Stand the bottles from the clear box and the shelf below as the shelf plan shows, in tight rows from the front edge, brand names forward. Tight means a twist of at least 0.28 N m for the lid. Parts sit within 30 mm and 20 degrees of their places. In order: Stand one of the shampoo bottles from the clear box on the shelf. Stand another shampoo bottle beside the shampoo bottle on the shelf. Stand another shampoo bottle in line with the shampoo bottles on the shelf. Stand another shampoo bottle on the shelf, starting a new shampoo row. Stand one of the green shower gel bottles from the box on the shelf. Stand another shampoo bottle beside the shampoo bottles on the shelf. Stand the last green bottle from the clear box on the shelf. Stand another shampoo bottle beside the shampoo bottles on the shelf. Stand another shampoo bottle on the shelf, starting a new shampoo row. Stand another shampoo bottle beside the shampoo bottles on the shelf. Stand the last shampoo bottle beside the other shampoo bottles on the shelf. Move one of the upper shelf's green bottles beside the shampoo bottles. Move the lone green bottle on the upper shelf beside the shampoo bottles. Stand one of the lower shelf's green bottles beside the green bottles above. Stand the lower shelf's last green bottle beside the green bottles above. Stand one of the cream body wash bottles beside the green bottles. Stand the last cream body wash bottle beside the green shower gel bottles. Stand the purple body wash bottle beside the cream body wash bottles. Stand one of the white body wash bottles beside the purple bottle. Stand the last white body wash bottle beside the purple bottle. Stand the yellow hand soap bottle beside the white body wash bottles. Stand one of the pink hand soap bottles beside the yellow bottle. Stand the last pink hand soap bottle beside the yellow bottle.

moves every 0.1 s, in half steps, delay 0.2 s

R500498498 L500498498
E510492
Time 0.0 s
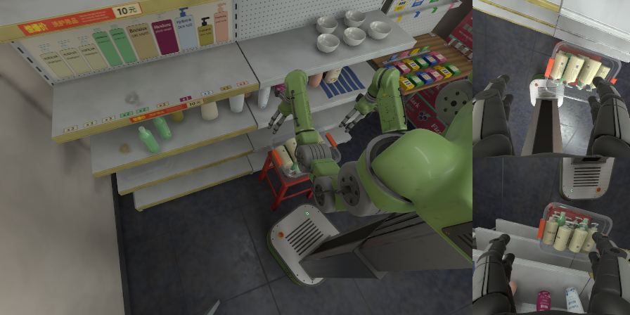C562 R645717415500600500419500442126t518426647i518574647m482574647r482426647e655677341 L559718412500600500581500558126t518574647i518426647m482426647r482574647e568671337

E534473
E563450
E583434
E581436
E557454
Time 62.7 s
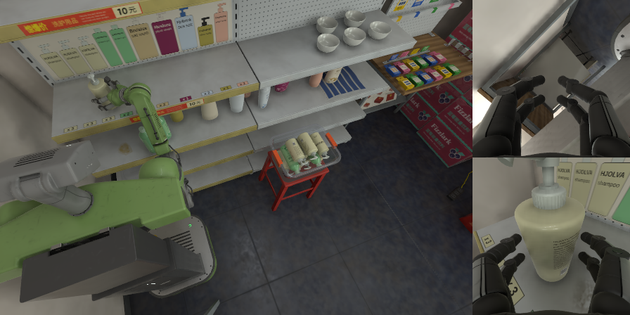C562 R353692431413538532534500594094t518445646i518555647m482555646r482445646e426724361 L353851248520519404565571527020t518518646i518482647m482482647r482518647e352770278

hold
hold
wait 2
R498500499
hold
hold
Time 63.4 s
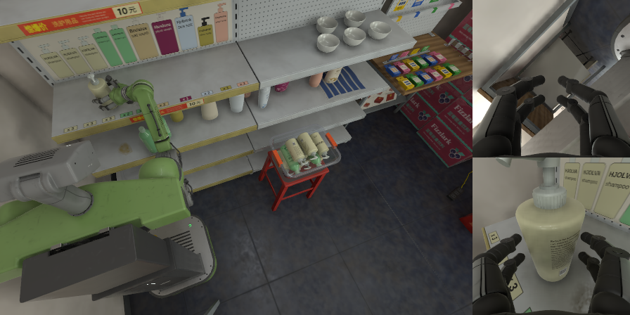C562 R353692431412538529531501595094t518445646i518555647m482555646r482445646e426723362 L353851248520519404565571527020t518518646i518482647m482482647r482518647e352770278

R501498498
hold
Rt500506500i500497500m500496500r500504500
Rt500507500i500495500m500494500r500506500
Ri500495500
Rt500502500i500495500m500494500r500506500
Ri500495500m500495500r500506500
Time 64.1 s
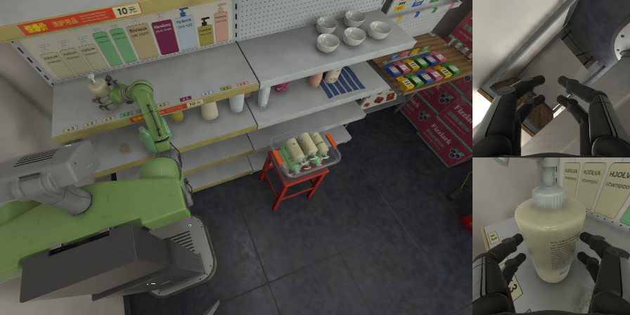C562 R353692431412538529531501595085t518451646i518552647m482551646r482449646e426723362 L353851248520519404565571527020t518518646i518482647m482482647r482518647e352770278

Ri500495500m500494500r500506500
Rt500502500i500495500m500495500r500506500
Rt500503500i500495500m500495500r500505500
Rt500504500i500495500m500495500r500505500
Rt500504500i500495500m500499500r500505500
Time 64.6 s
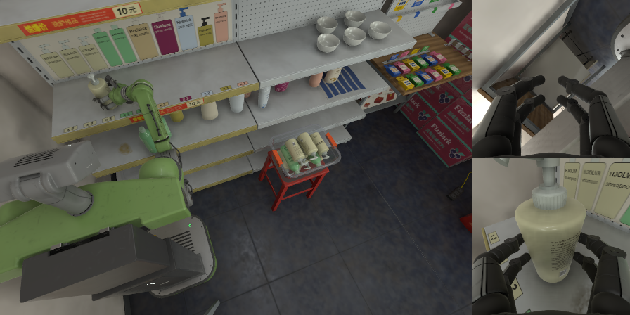C562 R353692431412538529531501595076t518453646i518545647m482544646r482457646e426723362 L353851248520519404565571527020t518518646i518482647m482482647r482518647e352770278

Rt500505500i500499500m500501500r500500501
Rt500505500i500501500m500501500r500500501
Rt500505500r500501500
Ri500492500m500492500r500507499
Rt500514498i500476496m500477497r500521496
Rt500523495i500464491m500464492r500533491
Rt500525494i500462490m500463490r500536490
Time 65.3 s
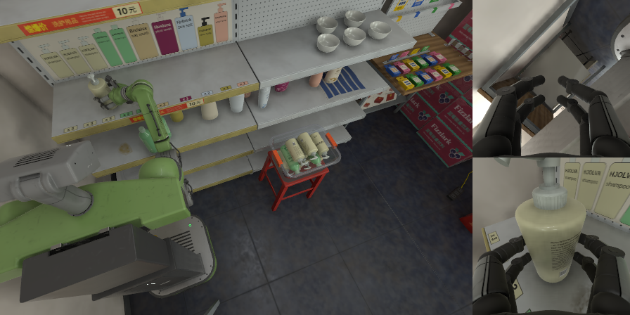C562 R353692431412538529531501595065t518460646i518541647m482541646r482460646e426723362 L353851248520519404565571527020t518518646i518482647m482482647r482518647e352770278

Rm500464491
Ri500464490
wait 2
R502488499
R501476496
R490456484499496504500
R472444467496494505500
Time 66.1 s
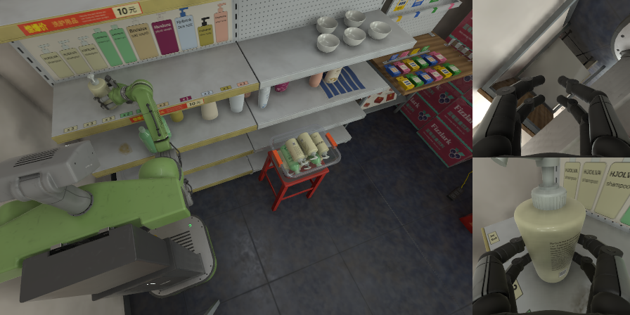C562 R352691431412538529531501595063t518461646i518540646m482541646r482461646e426722363 L353852248520519404565571527020t518518646i518482647m482482647r482518647e352770278

R450440445492490506500
R431450431489488503500
R415466422492492500500e451480489
R405482421497496495500
R400494422502502492500
